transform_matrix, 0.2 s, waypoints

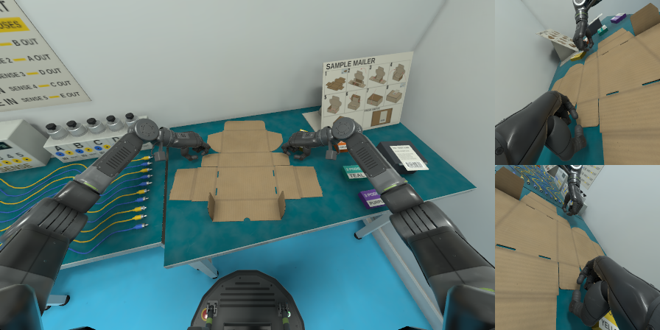R 582 -176 23, 7 16 -98, 42 89 18, 4, tips 17 33 106, 18 61 108, 6 43 74, -10 40 66, -22 39 60. L 579 186 25, 8 -16 -98, -44 88 -18, 4, tips 18 -33 107, 18 -61 108, 6 -44 74, -10 -40 66, -22 -39 60. Base. Head 0 47. Camera 118 0 569, 61 0 -79, 0 -100 0
right matrix: -0.906 0.418 0.070 0.582 0.423 0.892 0.161 -0.176 0.005 0.175 -0.984 0.023; gripper: 0.004; thumb: 0.017 0.033 0.106; index: 0.018 0.061 0.108; middle: 0.006 0.043 0.074; ring: -0.010 0.040 0.066; little: -0.022 0.039 0.060
left matrix: -0.896 -0.436 0.080 0.579 -0.443 0.882 -0.161 0.186 0.000 -0.180 -0.984 0.025; gripper: 0.004; thumb: 0.018 -0.033 0.107; index: 0.018 -0.061 0.108; middle: 0.006 -0.044 0.074; ring: -0.010 -0.040 0.066; little: -0.022 -0.039 0.060
base: 0.000 0.000 0.000
head: -0.001 0.820

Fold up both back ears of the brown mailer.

right matrix: -0.906 0.417 0.074 0.582 0.423 0.892 0.159 -0.175 0.000 0.175 -0.985 0.022; little: -0.021 0.039 0.059
left matrix: -0.893 -0.442 0.087 0.579 -0.451 0.880 -0.152 0.186 -0.009 -0.175 -0.985 0.024; index: 0.018 -0.062 0.108; middle: 0.006 -0.043 0.075; ring: -0.010 -0.041 0.066; little: -0.021 -0.039 0.060
